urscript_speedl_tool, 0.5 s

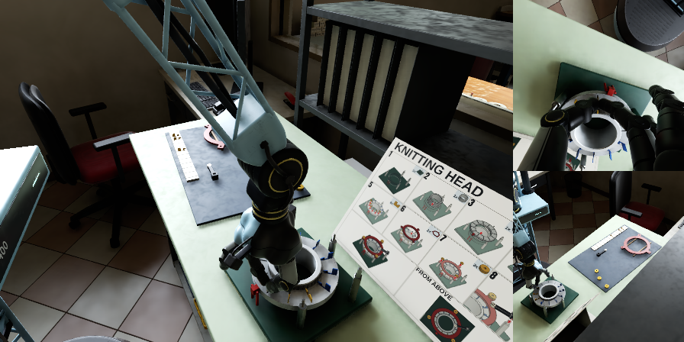R 24 531 393, 1 100 0, -73 0 69, 0, tips 0 -10 175, 30 95 176, 0 9 177, -30 94 176. Base. Camera 632, 0 57 82, 100 0 0

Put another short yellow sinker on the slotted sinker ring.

speedl(in_tool([0.000, -0.001, 0.011, 0.00, 0.00, 0.00]), a=5)
rq_move(255)
set_thumb([0.000, 0.000, 0.000])
set_index([0.000, 0.000, 0.000])
set_middle([0.000, 0.000, 0.000])
set_ring([0.000, 0.000, 0.000])
set_base([0.000, 0.000, 0.000])
